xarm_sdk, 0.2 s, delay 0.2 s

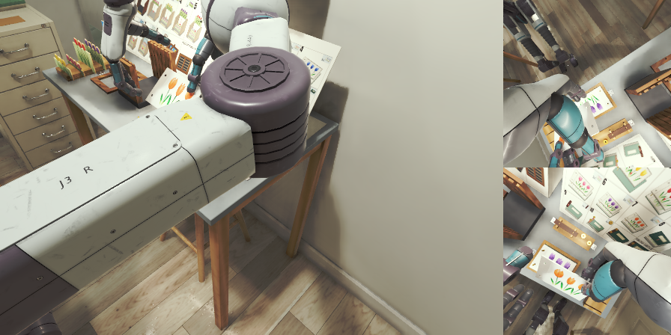R 710 167 179, -73 -9 -67, 67 10 -74, 0, tips 21 48 153, 34 67 154, 9 67 154. L 645 281 210, 64 8 -77, 76 10 64, 119, tips 22 14 152, 30 -129 154, 6 -130 154. Base. Camera 369 -446 578, 48 54 -69, 78 -62 6
right.set_servo_cartesian([710.1, 167.0, 179.0, -132.4, -1.0, 97.5])
right.set_gripper_position(0)
right.move_thumb(21.2, 48.2, 152.7)
right.move_index(34.1, 66.5, 154.4)
right.move_middle(8.9, 66.5, 154.2)
left.set_servo_cartesian([645.3, 281.4, 209.8, 140.0, 0.0, 97.6])
left.set_gripper_position(850)
left.move_thumb(21.7, 13.7, 151.5)
left.move_index(29.8, -129.1, 153.8)
left.move_middle(5.6, -130.3, 154.4)
base.move(0.0, 0.0, 0.0)

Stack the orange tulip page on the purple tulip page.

right.set_servo_cartesian([710.1, 167.1, 179.1, -132.4, -1.0, 97.6])
right.set_gripper_position(1)
right.move_thumb(23.1, 61.6, 148.1)
right.move_index(32.1, 58.6, 151.4)
right.move_middle(8.1, 59.8, 151.2)
left.set_servo_cartesian([645.0, 275.6, 201.8, 140.0, 0.0, 97.6])
left.move_thumb(21.9, 14.0, 152.3)
left.move_index(29.8, -129.4, 154.3)
left.move_middle(5.6, -130.5, 154.4)
base.move(0.1, 0.0, 0.0)
